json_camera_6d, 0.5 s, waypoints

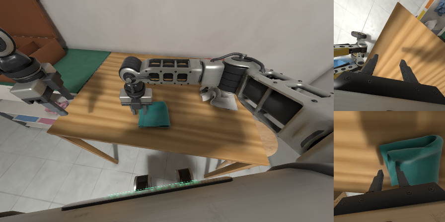R -120 4 492, -9 58 81, 99 -2 13, 35. L -349 -23 385, -1 57 82, -20 -81 56, 61. Base. Head -8 55. Camera 442, 0 -57 -82
{"right": {"position": [-0.120, 0.004, 0.492], "rotation": [-0.094, -0.814, 0.574, 0.991, -0.022, 0.131], "gripper": 0.035}, "left": {"position": [-0.349, -0.023, 0.385], "rotation": [-0.980, 0.160, -0.117, -0.198, -0.806, 0.557], "gripper": 0.061}, "base": [0.000, 0.000, 0.000], "head": [-0.141, 0.961]}

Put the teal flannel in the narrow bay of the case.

{"right": {"position": [-0.140, 0.001, 0.488], "rotation": [-0.095, -0.815, 0.572, 0.960, 0.077, 0.270], "gripper": 0.038}, "left": {"position": [-0.349, -0.024, 0.385], "rotation": [-0.980, 0.158, -0.122, -0.199, -0.806, 0.557], "gripper": 0.061}, "base": [0.000, 0.000, 0.000], "head": [-0.141, 0.960]}
